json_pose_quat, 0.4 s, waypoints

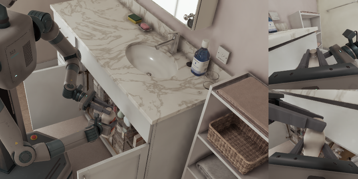R 511 191 578, 3 90 -43, 100 -3 0, 67. L 514 177 673, 98 2 -19, 2 -100 0, 30. Camera 1013 -1008 1950, -22 72 -65, 93 36 8
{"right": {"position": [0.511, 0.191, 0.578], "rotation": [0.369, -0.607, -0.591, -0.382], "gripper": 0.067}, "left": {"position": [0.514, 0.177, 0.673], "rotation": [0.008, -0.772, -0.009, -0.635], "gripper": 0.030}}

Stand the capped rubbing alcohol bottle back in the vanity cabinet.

{"right": {"position": [0.511, 0.191, 0.493], "rotation": [0.371, -0.607, -0.590, -0.382], "gripper": 0.063}, "left": {"position": [0.514, 0.177, 0.587], "rotation": [0.008, -0.772, -0.010, -0.635], "gripper": 0.023}}
